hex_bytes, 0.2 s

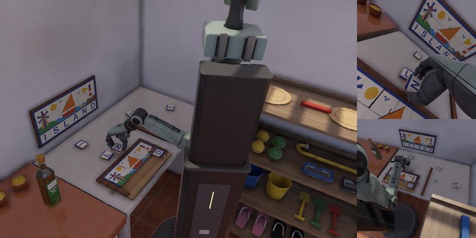R -244 1065 1172, 0 100 0, -91 0 41, 51, tips 20 20 149, 31 90 150, 9 90 150, -14 51 68. Base. Camera 1145, 5 59 81, 100 -8 0

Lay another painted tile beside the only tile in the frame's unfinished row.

7C46AD8087EE7F853CAEB800800800800800800800800800800800800800800800
